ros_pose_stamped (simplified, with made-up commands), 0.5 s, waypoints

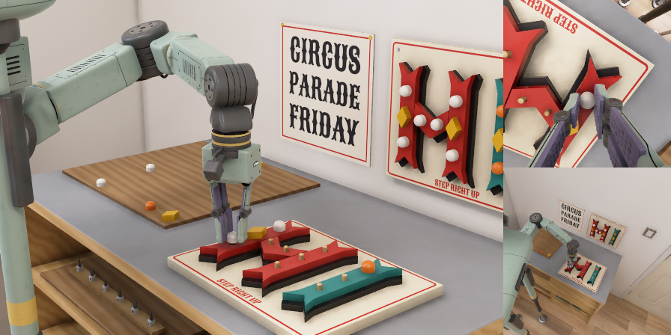R 332 -404 66, 0 0 -100, -5 100 0, 19. Base. Camera -750 -963 556, 86 42 -30, 43 -90 -1
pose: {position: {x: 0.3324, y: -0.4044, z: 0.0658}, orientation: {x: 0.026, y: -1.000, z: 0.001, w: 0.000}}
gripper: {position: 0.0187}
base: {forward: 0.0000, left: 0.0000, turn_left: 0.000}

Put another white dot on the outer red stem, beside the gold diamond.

pose: {position: {x: 0.3323, y: -0.4043, z: 0.0603}, orientation: {x: 0.026, y: -1.000, z: 0.001, w: 0.000}}
gripper: {position: 0.0319}
base: {forward: -0.0001, left: 0.0000, turn_left: 0.000}
